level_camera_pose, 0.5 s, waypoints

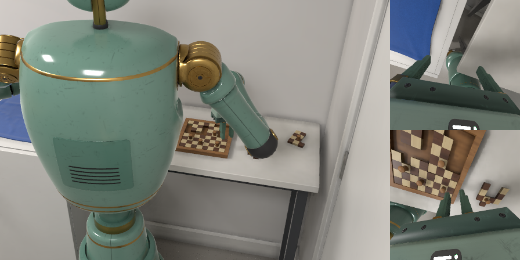R 139 1057 1421, 0 100 -1, 93 1 37, 22. L -385 1046 1454, 0 100 0, 100 0 -3, 110. Base. Camera 1119, 2 59 81, 100 -3 0
R535764605500600499593501537022 L404762613500600500600500497110 B500500500

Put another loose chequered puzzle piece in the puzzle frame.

R563764611500600499592500461040
